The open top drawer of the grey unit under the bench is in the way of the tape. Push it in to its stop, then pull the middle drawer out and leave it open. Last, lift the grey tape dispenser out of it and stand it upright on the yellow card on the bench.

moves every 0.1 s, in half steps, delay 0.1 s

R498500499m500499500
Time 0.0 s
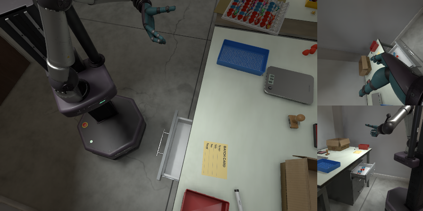C565 R500619389586484451462543418096t515488623i521606624m504606625r487607622l472604602e420577377

R503504492496498505500
R510512484490494516500t500501500i500499500m500499500r500499500l500499500
R518522472482488526500t500504501i500498501
R525528466478484533500t500510503i500495502m500497501r500499500
R527534459471480539500t500507502m500497500l500498501
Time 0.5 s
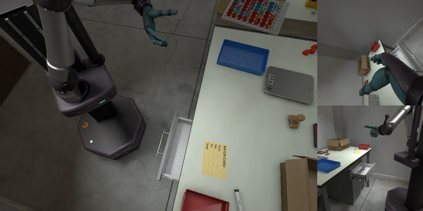C565 R503622386590491457462532413096t515492624i521603625m504605626r487606622l472603602e420577375

R531538454466478543500t500502501i500498501r500498500
R531542449463474546500t500497499r500498500l500498502
R530542445461474545500i500503499m500499500r500499500
R526540444459472545500t500501500i500501500r500497500
R523540442458472542500t500509502i500497501m500497500r500496500l500498501
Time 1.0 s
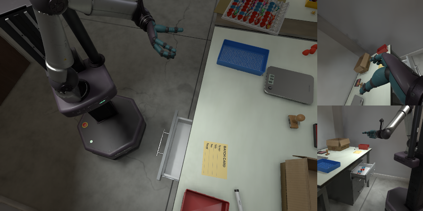C565 R511631376596511473474497404094t515493624i521602625m504602625r488603622l472601604e418575371

R520538443456470542500t500504501i500497501m500499500
R516538444454470539500t500515502i500491502m500496500r500497500l500498501
R511538445453468536500t500497498i500500499m500497500
R505540444451468536500t500496498i500501499m500496500r500497500
R499544442452468534500t500493498i500502498l500498501
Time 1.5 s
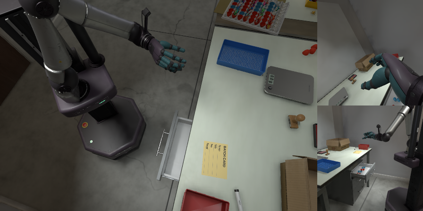C565 R514640366594531488501460408082t515500625i521597626m504597625r488598622l472598605e414573365

R492548444452466534500t500499500i500501500m500499500r500496500l500497502
R485552446454466535500t500513501i500494501m500496500
R479558446454466535500t500503500i500496500r500497500l501497501
R471564445456466535500t500501499i500498499m500496500r500497500l500498501
R464572445458464536500t500498499i500499499m500497500r500497500
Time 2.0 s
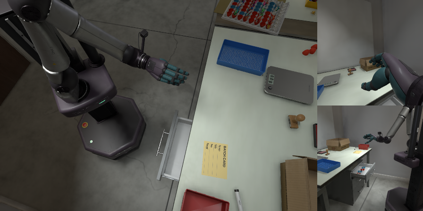C565 R512652354586550496534436431075t515503625i521593626m504592625r488593622l473592608e411572361

R454582444459464538500t500502500i500497500m500496500r500496500l500499500
R446590443459464538500t500501500i500498500m500499500r500496500l500498501
R438598442463464540500t500511500i500494500m500497500r500496500l500497501
R433602444467464539500t500503500i500496500m500496500r500496500l500497501
R428604445472466537500t500503500i500496500m500495500r500496500l500496500e547516468
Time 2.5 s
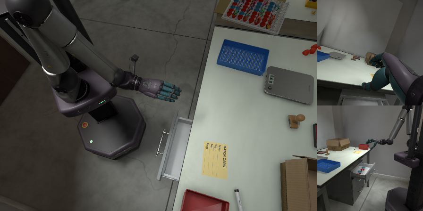C565 R501672342570572498566435463063t515510625i521587625m504588625r488587622l472589609e414573356

R426606446475466534500t500502500m500499500r500496500l500496500e563524461
R428608447479468529500t501514499i500493500m500498500r500497500l500497500e580536448
R427610449485468524500t500503500i500495500m500495500r500496500l500497500e590552430
R427612449490468518500t500502500i500495500r500495500l500496500
R428614451492468510500t499499500i500495500m500495500r500495500l500496500
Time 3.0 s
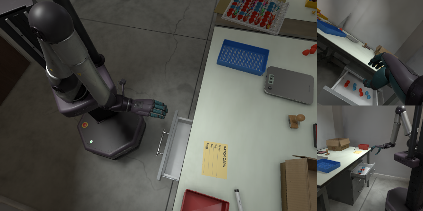C565 R486695331554584501584446490051t515516625i521581626m504581625r488581622l473582609e430581344

R427616453496472501500t500503500i500495500m500495500r500495500l500496500
R427618455497476490500t500505500i500497500m500498500r500496500l500495500
R425616459499484478500t501515498i500493499m500496499r500496500
R426612463498494470500t500503500i500496500m500495500r500497500l500497500e542710326
R433596472497502467500t500507498i500495499m500496499e495692335
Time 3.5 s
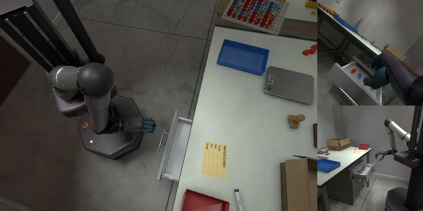C565 R471719321560580507580440504033t516526624i521572625m504575625r488574622l472576609e450614313

R445574481495506471500t501513496i500491498m500494499e460652361
R464546489497504480500t500496500i500501500m500499500e454598407
R480522495t499491502
R492508499499500496500
hold
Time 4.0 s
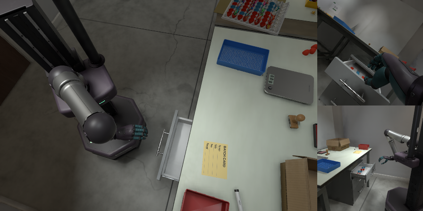C565 R465729319571571504571429504035t515522624i521572625m504572625r488573622l472575609e444635294

hold
R498498499
hold
hold
hold
R498498499
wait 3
R497500501
R497510501e500512500
R497524501e500524500
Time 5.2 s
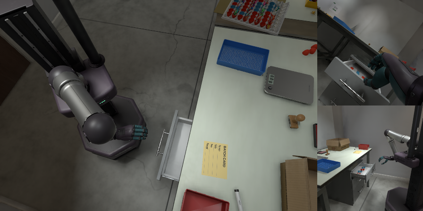C565 R464729318571571504571429504036t515521624i521573625m504572625r488573622l472575609e444635294

R498538499e500540500
R498550499e501552498
R498560499e501562496
R499560502e499562496
R499552502e499554497
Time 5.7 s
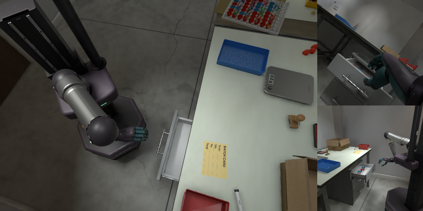C565 R464739318571571504571429504036t515521624i521573625m504572625r488573622l472575609e444646294

R497546501e500546500
R497546501e500548500
R497548501e500548500
R497550501e500552500
R498550499e500550500
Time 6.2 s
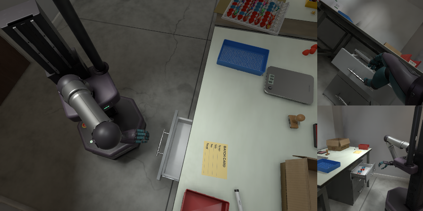C565 R464749318571571504571429504036t515521624i521573625m504572625r488573622l472575609e444656294

R498548499e499548502
R500550500e500552500
R499546502e500548500
R499544502e500546500
R497544501e500544500
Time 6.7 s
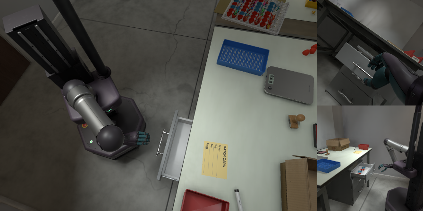C565 R464760318571571504571429504036t515521624i521573625m504572625r488573622l472575609e444666294

R498546499e500548500
R498544499e499544502
R498548499e500548500
R497548501e499548502
R497542501e499542504
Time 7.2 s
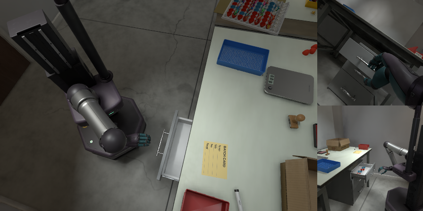C565 R464769318571571504571429504036t515521624i521573625m504572625r488573622l472575609e444676294

R499530502e499530504
Re501516504
R500506500
hold
hold
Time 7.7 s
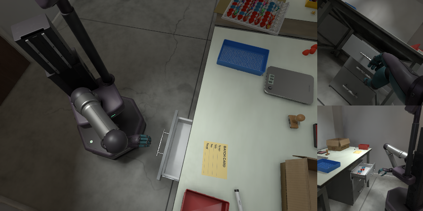C565 R464774318571571504571429504036t515521624i521573625m504572625r488573622l472575609e444680294

hold
hold
R511500498501502498500e485494488
R527500495499504496500e471490479
R546500489500506494500e458486470
R560500485500506494500e464486477
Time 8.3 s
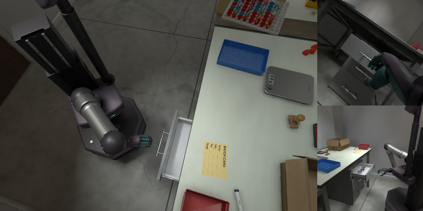C565 R468775317572569503569428503036t515521624i521573625m504572625r488573622l472575609e441679292

R563498484499506496500
R563498484499506496500
R565498483499508497500
R572498481499510497500
R588500478499514497500
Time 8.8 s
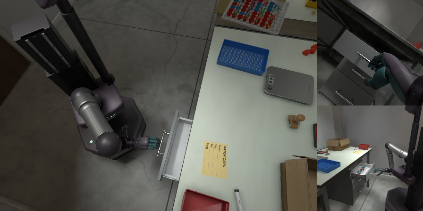C565 R482775314574568499568426499036t515521624i521573625m504571625r488570621l472575609e439676292

R598500475499516496500r499503501
R605500473501516496500m499502501r499504501
R607500474501516498500
R607498474501518498500m499503501
R607498474499518497500m499503501
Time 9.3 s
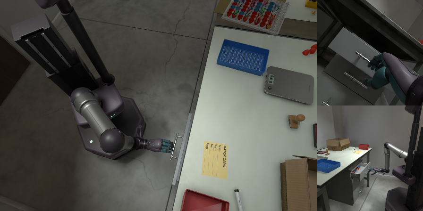C565 R503775309575566491565425492036t515521624i521573625m504571625r487573622l472575609e443676295

R602498475499518496500r500502500
R598498475499516497500
R581498480499512497500m500504502r500501500
R565498483499510497500r500499500
R547498487
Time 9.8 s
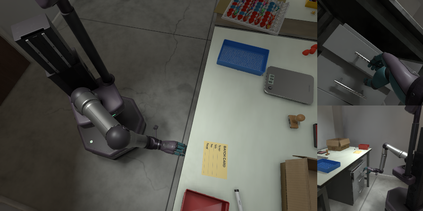C565 R522775304575564482563423485036t515521624i521573625m504571626r487574622l472575609e448678299

R535498491m500504501
R528498493r500499500
R521498495m500500499
R517498495m500501500
hold
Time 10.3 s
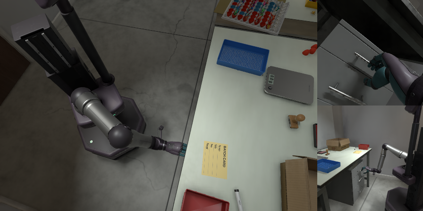C565 R528774302575563481561423485034t515521624i521571625m504568624r487572622l472575609e449679300

Rm500506502r500501500
Ri500502501r500502500
R507504498m500508503
Ri500503501m500509503r500503500
R500508500m500510504
R486518504m500511504r500503501
R476538508i500503500m500511504
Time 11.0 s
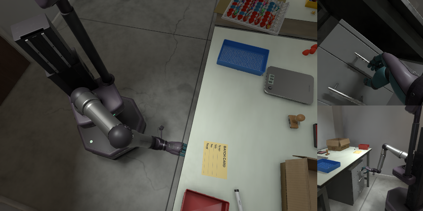C565 R527774302575563480561422485035t515521624i521572626m504570624r487573621l472575609e449680299

R470566513501502503500i500500499r500499500
R479590512502504501500i500499500
R497610508500506500500i500499500m500496499
R522612499499506497500m500494498
R543600492498506499500m500494498
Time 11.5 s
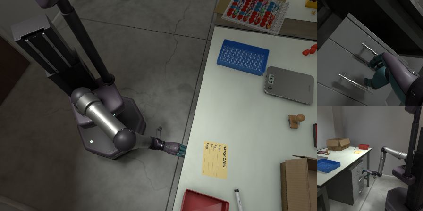C565 R525791304575563479561423483039t515521624i521573626m504577627r488573622l472575609e453698299

R551576488t500505500i500495500m500492499r500495500l500496500
R547552487500502500500
R538536488t500505500i500495500m500494500r500495500l500495500
R531526490t500504500i500495500m500494500r500495500l500495500
R524520493t500504500i500495500m500494500r500495500l500495500
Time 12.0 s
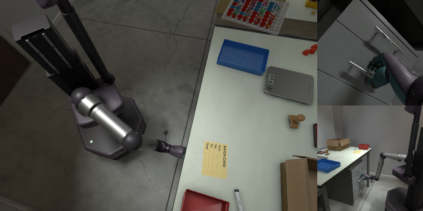C565 R534805301574563478560422482026t515526624i521567625m504567626r488567622l472570609e455711303

Rt500504500i500494500m500494500r500495500l500495500
Rt500504500i500494500m500494500r500495500l500494500
Rt500504500i500494500m500494500r500495500l500494500
Rt500505500i500494500m500494500r500495500l500494500
Rt500505500i500494500m500494500r500495500l500494500
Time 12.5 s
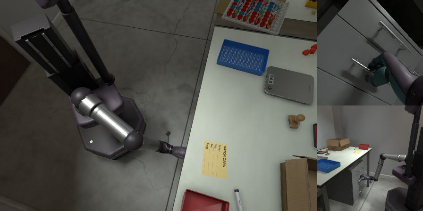C565 R536807301574563477560422482010t515532624i521558626m504557626r487559622l472561609e456713303

Rt500505500i500494500m500494500r500495500l501494500
Rt500505500i500495500r500495500l501499500
Rt500505500i500498499m500498499r500495500
Rt500502500i500497499r500499500l500500499
R496500501t501514495i499487496m500496498r500497499l500498499
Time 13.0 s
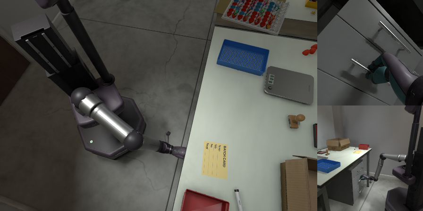C565 R537806301575563477560422482000t515537625i521554627m504550625r487553622l473558609e456712303

R486502504t503528487i498480492m501492497r501495498
R471502509t505536479i497476488m501490494r501494497
R452500515t505535480m501492495l501498500
R435500522502498501500t504534481i496476488m500491495
R413498529504498501500t504533482i496477489l500497499
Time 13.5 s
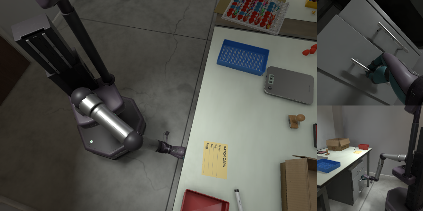C565 R531807302574563477560422482000t516541623i522551626m507547624r487551621l473557609e455712302

R399498532504496501500l500496499
R387498537506496502500
R376498539506496502500
R371500541506496500500
R368500543506496500500
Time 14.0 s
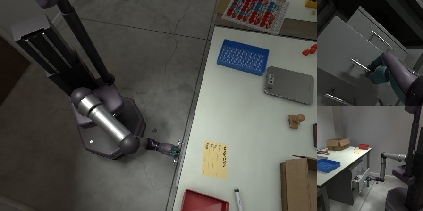C565 R509807309574564481562423482000t516540624i522551626m507546624r488551621l473556609e451711298

R370500543506496500500
R370500543506496502500
R370500543506496502500r500498499l501496499e463532472
R368500543506494502500e436540454
R368500543508494503500e403550438
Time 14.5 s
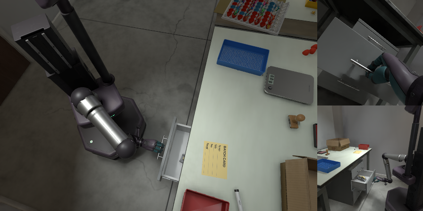C565 R482807317574566485563425481000t516541624i522551626m507546624r487550620l473556609e444716292

R368500543e380552430
R370500543506496500500e366554434
R371500541506496500500e355554442
R375500541506494500500e349548453
R384500540e346538461
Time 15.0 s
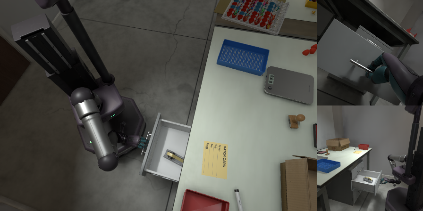C565 R455807325574567490565426481000t516541624i522552626m507546624r487549620l473556609e418727279

R399500534506496502500e364530475
R417500530t502527487i497482492m498494496r500500501l501497499e388522486
R436500524504496501500t500509497i499494498m499498499r500500501l501499500e418512492
R455500518t500499500i500501500m501501500r500501500l500501500e442508496
R473500512t500497500i500505501m501503501r500504499l500502500e466504499
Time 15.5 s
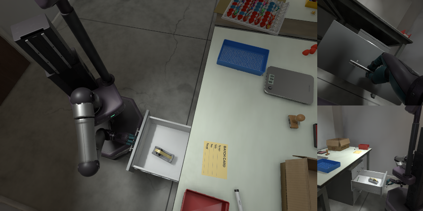C565 R439807330573568494566427480000t516539624i522553626m507546624r488549621l473556610e395731275

Rt500496500i500505500m502505500r500506499l501503500
Rt499487500i500516499m502515501r500512500l500514500
Rt499490500i500516499m499516501r500510501l500512500
Rt499493500i499510499m497513501r500511502l500508499
Ri499502500r500507501
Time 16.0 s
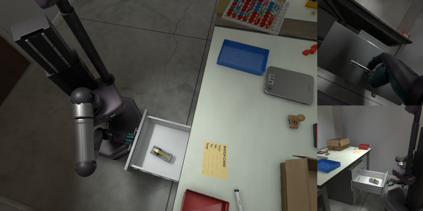C565 R437807331573568494566427480025t515527624i522569626m507564625r487563621l473570609e393731276

Ri499498500m497503500r500505501
Rr500502500
R500500500
hold
hold
R487488502t500498500i500502500m500502500r500502500l500502500e474490495
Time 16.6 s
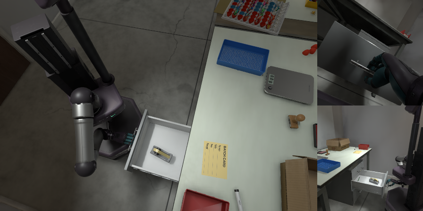C565 R437807331573568494566427480026t515527624i521567626m504567626r487568621l473570609e393731276

R473472499t500496500i500504500m500504500r500504500l500504500e448478492
R460452486498498495500e421450485
R457436466496496492500t500496500i500504500m500504500r500504500l500504500e422422481
R458422439492492487500e419394482
R462416416489490483500t500496500i500503500m500504500r500504500l500504500e443374482
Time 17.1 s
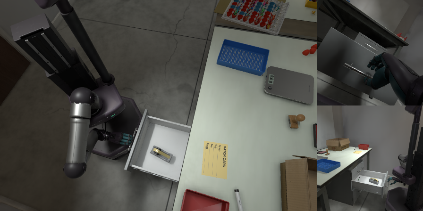C565 R430797326576565494564425483036t515522624i521573626m504573626r487573621l473575609e380720273

R467410406487488483500e445368493
R476408400489490483500t500495501i500504500m500504500r500504500l500504500e455366501
R497408401494498487500e470370506
R521410404501508492500t500496500i500504500m500504500r500504500l500504500
R553418415511522500500
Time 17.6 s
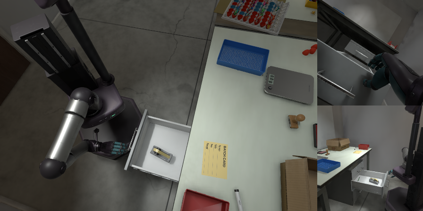C565 R428778306582557494556418490047t515516625i521578626m504578626r487578621l473581609e372693272

R577426427520532505500t500497500i500504500m500503500r500504500l500503500
R592436439525538509500m500502500
R597444447526540511500t501496500i500503500m500503500r500503500l500503500
R596456457528540512500i500502500
R588466467528542510500t500497500i500503500m500503500r500503500l500503500
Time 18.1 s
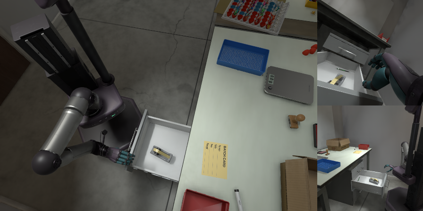C565 R445766292575564484555425464056t515511625i521582626m504582626r487583621l473585609e380674275

R579482481527542507500t500498500
R569494490528544506500t500497500i500503500m500503500r500503500l500502500
R559508502527544503500t500498500
R552518510527544501500t500498500i500502500m500502500r500502500l500502500
R545526516525544500500
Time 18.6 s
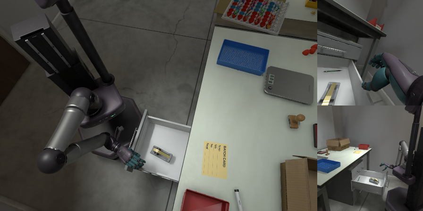C565 R460765289567570476542437434063t515508625i521586626m504586626r487587621l473589609e387675274

R541530521526544499500t500498500i500502500m500502500r500502500l500500501
R536536525524544498500
R533538527525544496500t500498500i500502500m500502500r500502500l500501500
R531542528525544496500t500498500l500502499
R530542530525544496500t500498500i500502500m500502500r500502500l500503499
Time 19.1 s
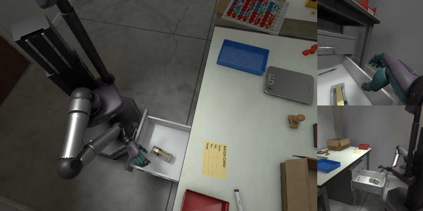C565 R467772293559574469517451414068t515506625i521588626m504588626r487589622l472590609e396697271

R527544533525544496500t500498500
R527544533523544495500t500498500i500502500m500502500r500502500l500504499
R527544531523544495500l500502499
R530544530523542495500t500498500i500502500m500502500r500502500l500502499
R530544530525542496500e554582532
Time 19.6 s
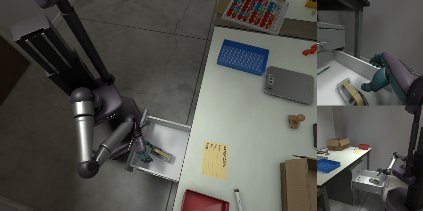C565 R473782300551578465487467407073t515503625i521591626m504591626r487592622l473591609e405721274

R528544529525542496500t500498500i500502500m500502500r500502500l499504499e582534531
R528542529523542495500e596500528
R526538528521540495500t500498500m500502500e589494529
R524530523518534496500e562504524
R517524519513524498500l500501500e536510517
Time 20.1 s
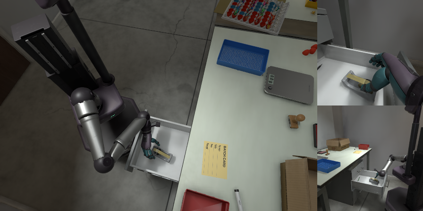C565 R478791305543583464459483410078t515500625i521593626m504593626r487593622l472594607e421726280

R509514512509514499500e519508511
hold
hold
hold
hold
R503514497e512490502
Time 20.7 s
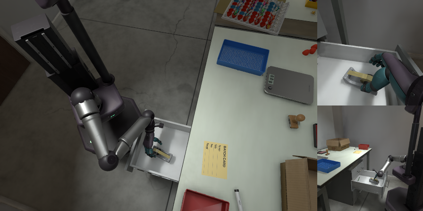C565 R480793307541584465453486413078t515500625i521593626m504594626r487593622l472594608e423727282

R509534493e525484507
R517562489e543480515
R522580486e555480524
R522580486e556486528
R519570488t500504500i500496500m500495500r500495500l500495502e542500525
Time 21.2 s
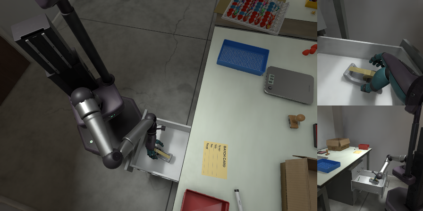C565 R483805305542584464454486413078t515500625i521593626m504594626r487593622l472594608e432723285

R514554490
R510542495i500496500m500495500r500495500l500495501
R506526496t500503500i500496500m500495500r500495500l500496500
Rt500503500i500496500m500495500r500495500l500501500
Rt500503500i500496500m500495500r500495500
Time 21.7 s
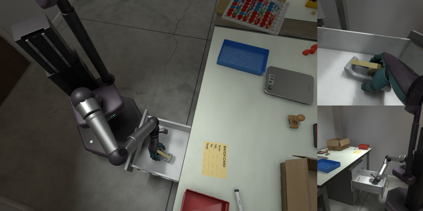C565 R485813303541584465454486413066t515505625i521586626m504585626r487585622l473589609e435725288

Rt500504500i500496500m500495500r500495500
R501500503i500496500m500495500r500495500l500501500
Rt500504500i500496500m500495500r500495500
Rt500504500i500495500m500494500r500495500
Rt500504500i500500499m500499500r500499500l500501500
